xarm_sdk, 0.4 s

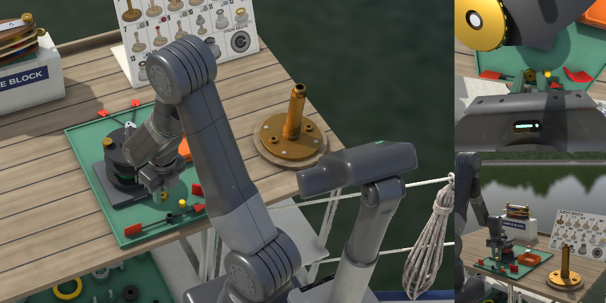R 451 48 67, 0 0 -100, 29 -96 0, 24. Base. Camera -601 515 1580, 56 -34 -76, -46 -89 6
arm.set_servo_cartesian([451.1, 48.2, 67.3, 179.9, 0.0, 17.1])
arm.set_gripper_position(183)
base.move(0.0, 0.0, 0.0)

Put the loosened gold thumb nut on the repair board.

arm.set_servo_cartesian([449.4, 48.7, 23.1, 179.9, 0.1, -0.2])
arm.set_gripper_position(3)
base.move(0.0, -0.1, 0.0)
